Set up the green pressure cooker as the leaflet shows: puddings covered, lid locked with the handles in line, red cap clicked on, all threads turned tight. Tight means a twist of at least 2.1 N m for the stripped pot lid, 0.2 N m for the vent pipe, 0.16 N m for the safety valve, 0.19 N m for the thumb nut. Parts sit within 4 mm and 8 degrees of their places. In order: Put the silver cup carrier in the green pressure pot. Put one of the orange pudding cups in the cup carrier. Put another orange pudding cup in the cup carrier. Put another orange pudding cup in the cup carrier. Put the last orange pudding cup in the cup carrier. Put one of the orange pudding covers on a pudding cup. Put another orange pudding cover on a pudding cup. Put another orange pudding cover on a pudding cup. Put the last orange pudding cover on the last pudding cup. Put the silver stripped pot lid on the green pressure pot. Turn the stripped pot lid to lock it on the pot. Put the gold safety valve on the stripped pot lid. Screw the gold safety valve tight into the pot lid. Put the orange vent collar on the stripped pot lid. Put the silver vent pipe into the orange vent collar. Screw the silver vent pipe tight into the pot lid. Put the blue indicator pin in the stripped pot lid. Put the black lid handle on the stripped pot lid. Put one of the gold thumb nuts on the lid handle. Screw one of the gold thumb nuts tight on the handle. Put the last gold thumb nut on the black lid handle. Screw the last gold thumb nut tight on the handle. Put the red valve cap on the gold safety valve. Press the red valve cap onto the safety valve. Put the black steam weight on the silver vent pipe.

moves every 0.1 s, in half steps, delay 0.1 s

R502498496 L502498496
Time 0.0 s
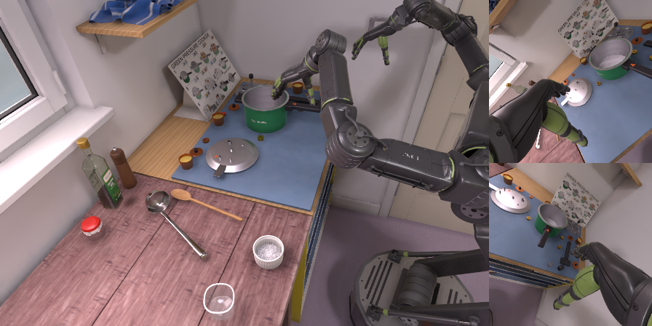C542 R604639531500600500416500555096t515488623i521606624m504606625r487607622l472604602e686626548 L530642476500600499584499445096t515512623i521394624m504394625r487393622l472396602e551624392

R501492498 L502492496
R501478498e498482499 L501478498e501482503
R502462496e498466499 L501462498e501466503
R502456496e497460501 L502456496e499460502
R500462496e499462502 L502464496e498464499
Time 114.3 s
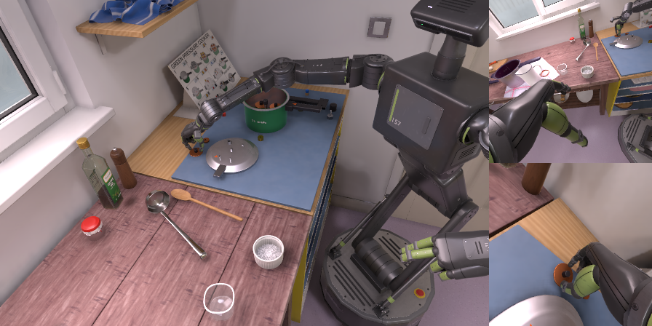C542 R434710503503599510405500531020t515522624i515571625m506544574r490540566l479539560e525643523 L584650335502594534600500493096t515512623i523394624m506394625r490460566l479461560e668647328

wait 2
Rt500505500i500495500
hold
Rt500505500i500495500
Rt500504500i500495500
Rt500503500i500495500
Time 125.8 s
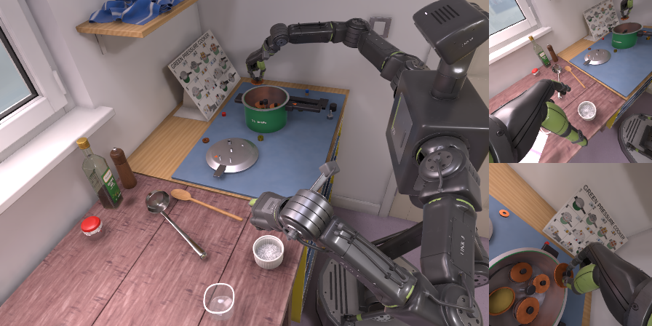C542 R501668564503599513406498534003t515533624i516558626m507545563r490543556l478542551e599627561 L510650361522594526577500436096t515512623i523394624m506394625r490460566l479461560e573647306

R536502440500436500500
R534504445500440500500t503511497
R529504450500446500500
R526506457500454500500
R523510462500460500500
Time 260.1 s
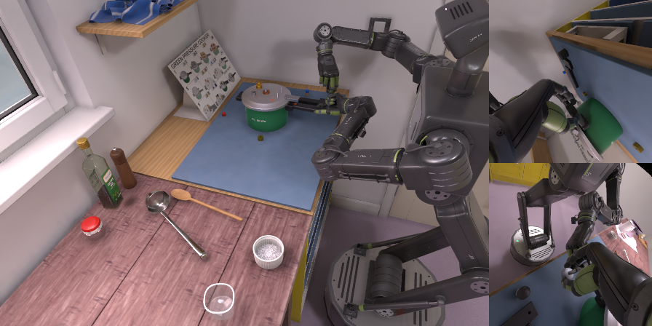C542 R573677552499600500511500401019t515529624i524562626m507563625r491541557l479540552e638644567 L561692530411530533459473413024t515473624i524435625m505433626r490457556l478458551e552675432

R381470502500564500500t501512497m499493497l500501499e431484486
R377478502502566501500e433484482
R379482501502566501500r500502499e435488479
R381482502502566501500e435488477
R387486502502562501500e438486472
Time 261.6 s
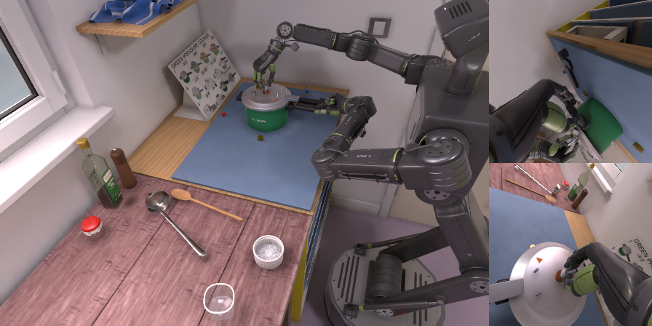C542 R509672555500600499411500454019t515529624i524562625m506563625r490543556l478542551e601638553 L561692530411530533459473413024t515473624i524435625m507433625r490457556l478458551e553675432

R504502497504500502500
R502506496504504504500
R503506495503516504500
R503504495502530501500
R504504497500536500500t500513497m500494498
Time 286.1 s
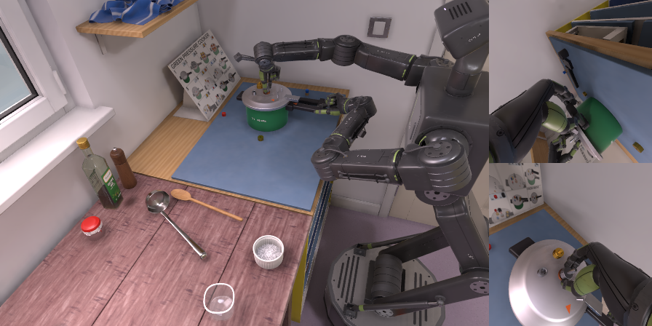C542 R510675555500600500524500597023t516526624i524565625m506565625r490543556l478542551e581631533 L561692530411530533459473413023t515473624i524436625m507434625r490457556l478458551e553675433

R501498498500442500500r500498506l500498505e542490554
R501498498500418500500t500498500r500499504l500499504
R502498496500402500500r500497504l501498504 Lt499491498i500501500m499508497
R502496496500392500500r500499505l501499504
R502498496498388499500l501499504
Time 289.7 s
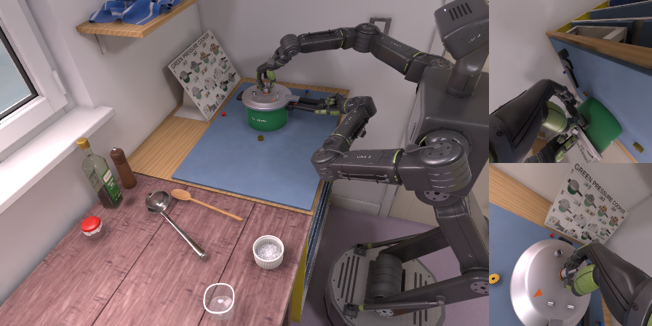C542 R510676555501600500427500569018t515530624i524563625m505563625r490540561l479540555e603630554 L561692530411530533458473413023t515473624i524436625m507434625r490457556l478458551e552675433

R503496499500610500500t501512497i499493498m501495498r500501497l500500498
R503496499500598500500t501511497i499494498l500501498e424500420
R504494497501586498500m500496498
R504494496501558498500t501511497i499495499r499501498l500501499
R504496496502524501500l500501499
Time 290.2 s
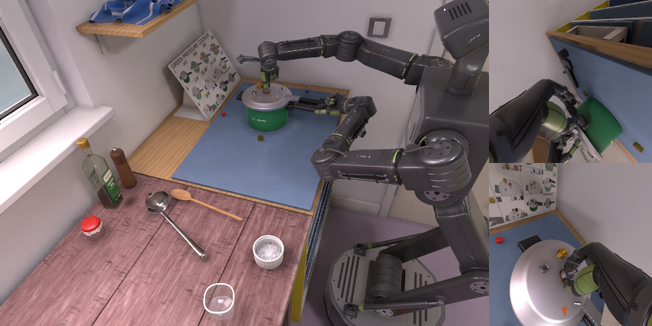C542 R509676556500600499515500599019t514529624i524562625m506563625r490541558l479541552e583629535 L561692530411530533459473413023t515473624i524436625m507434625r490457556l478458551e553675433

R506496496502506501500r500501499
Rt501510497r500502499
Rt501509498m500496499r500501500 Lt499489498i499502500
R504496497500498500500t500504499i499498499m500499499 Lt499491498i500501500m499508497
R504496497500496500500t500499500i500501500m500501500r500499500
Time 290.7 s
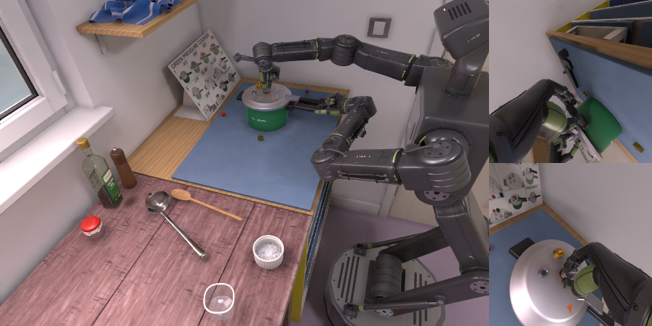C542 R510676555500600500526500596019t515529624i525563626m506563625r490543556l478542551e581630531 L561692530411530533458473413023t515473624i524436625m507434625r490457556l478458551e553675433

R504496497500494500500t500497500i500503500m500503500 Lt499490497i499503499
R504496497500492500500t500496500i500504500m500505500 Lt499488497m500509497
R501496498500468500500t500495500i500507500m500505500r500498502l500499501 Lt499487497m500510497
R501498498500436500500t500496500i499505500m500504500r500499506l501498505
R503498499500414500500t500498500r500499506l500499504e566492575
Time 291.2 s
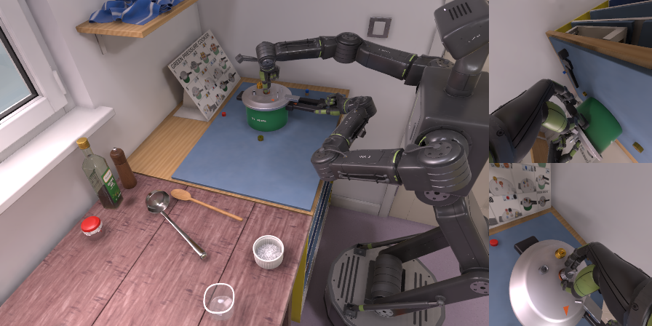C542 R510675556500600500508500600030t515524624i525569626m506569625r490541557l478541552e583629535 L561692530411530533458473413023t515473624i524436625m506433625r490457556l478458551e553675433

R502498496498400499500m500501501l500499503 Li499504499m500510496
R501496494498390499500r500500502l500500502
R501498494499388502500r500500502e575514560
R502498496499392502500r500500502l501500502 Lt499492498i500501500m500508498
R502496496499402502500r500500502
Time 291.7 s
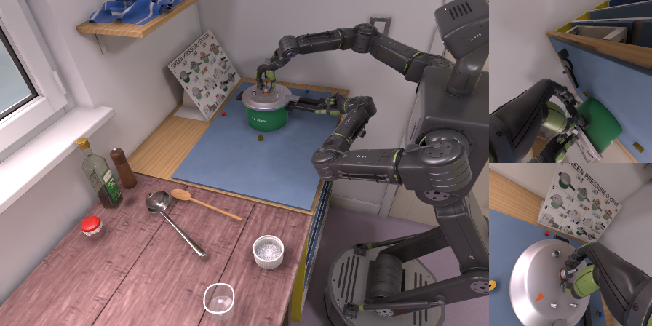C542 R510676555501600501421500562033t515523624i524571626m506570626r490540563l478540557e603630554 L561692530411530533458473413023t515473624i524436625m506434625r490457556l478458551e552675433

R499496497499410502500r500500502l500500502
R499498497499414502500r500500502l500500502 Lt499491498
R501498498500416500500
R501498498500418500500
R500498496499436502500
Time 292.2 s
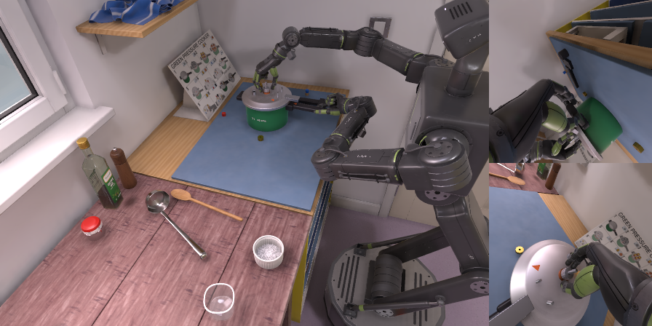C542 R510675556500600500401500483033t515523624i524571626m506570626r490540566l478539559e609636558 L561692530411530533458473413024t515473624i524435626m506433626r490457556l478458551e552675432

R503498495501468503500
hold
R504496497 Lt499489497i499503499m499509496
Lt499491497i499502499
Rt500504501i500494500m500494500 Lt499491498m500508497
R502498496500504500500e498492499 Le501498503
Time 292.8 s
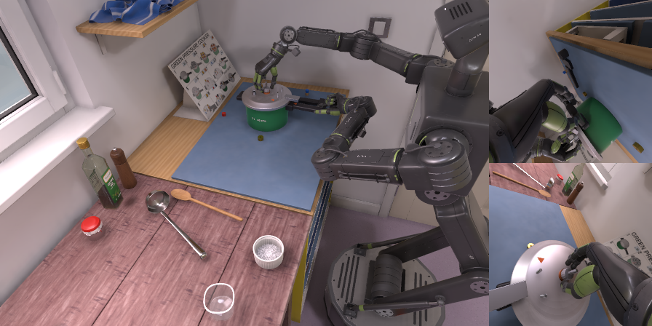C542 R510675555499600500407499462033t515523624i524571626m506570626r490540566l478539559e605638556 L561692530411530533458473413023t515473624i524436625m506434625r490457556l478458551e552675432

R502496496500506500500t500505500i500494500m500494500 Lt499489497m500508497
R503496499500506500500i500498500m500499500 Lt499490498
R502498496500522500500t501508498i500496499m500497499r500500499 Lt499491498
R502498496501554498500t501513496i499494498m500494497r500500497l500500498
R502496496501574498500t501510498i499495499m500495498l501500497
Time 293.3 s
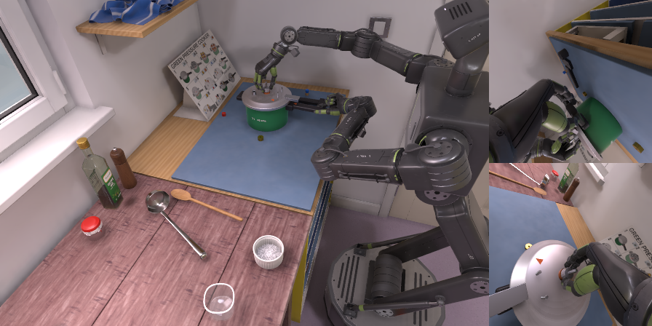C542 R510676555499600500404499471021t515528624i524564626m506564626r490540566l478539559e607637557 L561692530411530533458473413024t515473624i524436625m506434625r490457556l478458551e552675432

R502496496500582500500t502511498i499495499m500495498r500500497
R502496496499584502500t502512497i499494498m500494498r500500497l501501498 Lt499489497
R502496496500588500500t502513496m500493497r500500497l501500498 Lt499488497i499503500m500509497
R501496498500600500500r500500497l500500498 Lt500487497
R501496498500610500500t502511497m500494498r500500497l500500498 Li499504499m500510497
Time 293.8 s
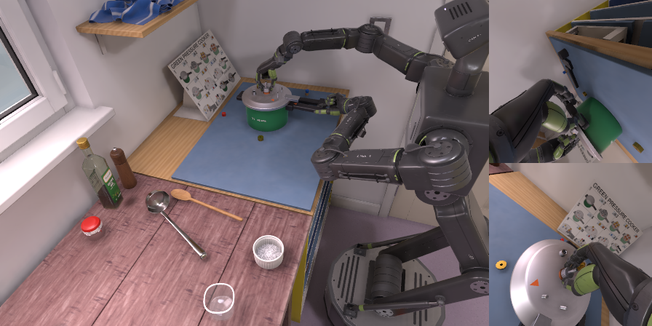C542 R510676555500600500411500545019t515530624i524564625m506564625r490540561l479540556e608632557 L561692530411530533459473413023t515473624i524436625m506433625r490457556l478458551e552675432

R501496498502614501500l500500498
R501496498502614501500r500501497l500501498e416492427
R503496499500604500500l500501498
R503494499500594500500
R504496497501574498500
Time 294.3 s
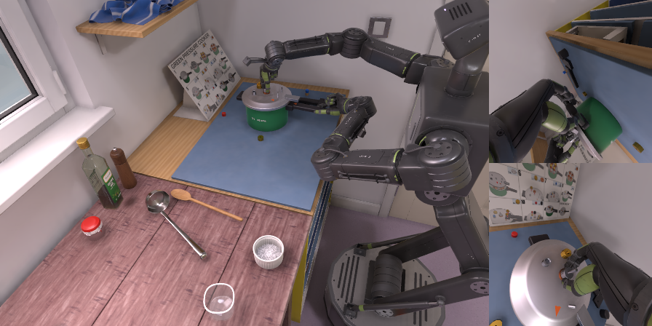C542 R510676555500600500484500599019t515529624i524563625m506563625r490541558l479540553e589629542 L561692530411530533458473413023t515473624i524436625m506433625r490457556l478458551e552675433

R504496496501538498500i499495499m500496498r499501499l500501499
hold
Rt502511497r499502499
Rt502510497
R504496497500498500500t501506499i500497499m500498499r500501500
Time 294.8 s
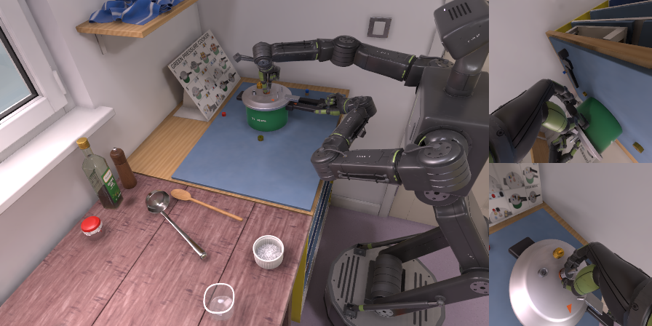C542 R510676555501600500526500596019t515529624i524564625m506563625r490542556l478542551e580631531 L561692530411530533459473413023t515473624i524436625m506434625r490457556l478458551e553675433

R504496497500496500500t500501500i500499500m500500501r500499500
R504496497500496500500t499498500i500502500m500502500
R502496496500494500500t499497500i500504500m500504500r500499500
R502496496500478500500t499495500i500506500m500507500r500499502l500499501
R501496498500446500500i500505500r500499504l500498504e541494553
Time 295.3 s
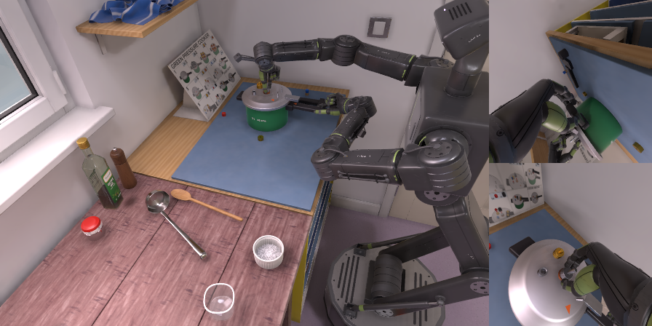C542 R510676555501600500523500597024t515526624i524565625m507565625r490542556l478542551e581630532 L561692530411530533459473413023t515473624i524436625m506434625r490457556l478458551e552675433

R503498499500420500500t500498500l501497504
R504498497499404502500r500499506l501499505e576494577
R503498495499392502500
R501496494500388500500r500500504l500500503
R500498496500390500500r500500502 Lt499491498i500501500m500508497
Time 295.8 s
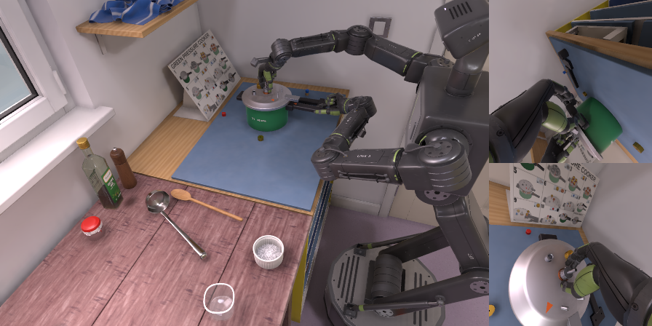C542 R510675556500600500450500586032t515523624i524570625m507571626r490540563l479540557e598629551 L561692530411530533459473413023t515473624i524436625m506434625r490457556l478458551e552674433

R499498497499398502500r500500502l500500502e547510532
R499498497499408502500
R501494498499414502500l501500501
R502498496499416502500
R501498498499418502500
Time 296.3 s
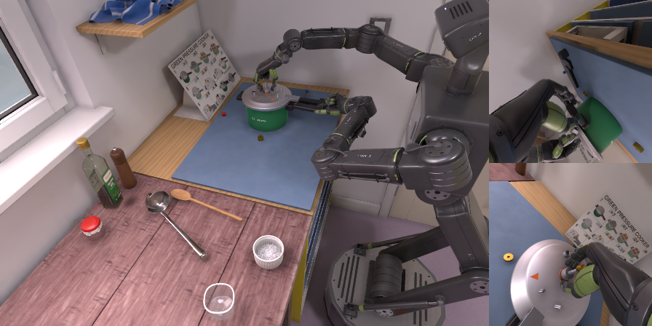C542 R510676555500600501402500519032t515523624i524570625m507571626r490540566l478539559e610633558 L561692530411530533458473413024t515473624i525436626m507433625r490457556l478458551e552674432

R502498496500428500500
R500496496500458500500
hold
hold
hold
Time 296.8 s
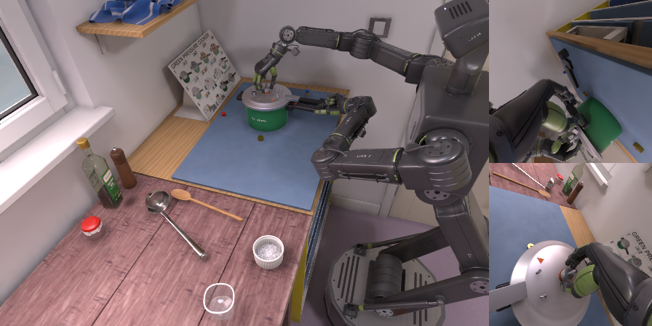C542 R509675555499600500407499462032t515523624i524570625m507571626r490540566l479539559e605637556 L561692530411530533458473413024t515473624i525436626m507433625r490457556l478458551e552674432

R504498497
Rt500503500i500497500m500497500
Rt500505500i500495500m500494500
R503498499500504500500t500505500i500495500
R503498499500506500500t500505500i500495500m500495500
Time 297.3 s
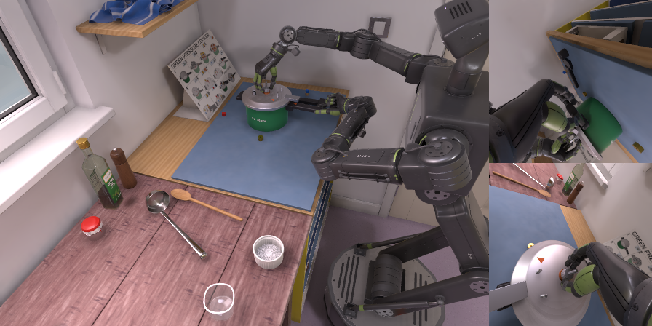C542 R510675555499600500407499463025t515526624i524567625m507567626r490540566l479539559e605637556 L561692530411530533458473413024t515473624i525436626m507433625r490457556l478458551e552674432

R504496497502506501500t500504499i500498500m500498499
R502496496502528501500t501513496i499495498m499494497r500501498l500500498e513488509
R501496498500560500500t502520493i498491497m499490495r500500497
R501496498500578500500t502516495i499493498m499492497l501500497
R502496496500582500500t501512497i499494499r500500497
